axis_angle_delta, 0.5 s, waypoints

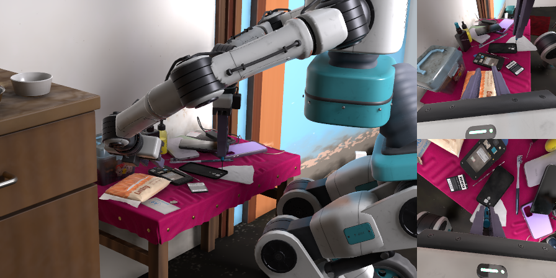R 372 -86 73, 0 0 -100, 19 -98 1, 13. L 509 77 80, -1 -82 -57, -100 1 0, 30. Base. Camera -95 1618 706, 27 -91 -32, -96 -29 2

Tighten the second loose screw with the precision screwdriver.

right position: 0.7 0.1 1.2; rotation: 0.04 0.15 -0.99 0.1; gripper: 0.0
left position: 0.0 0.0 0.0
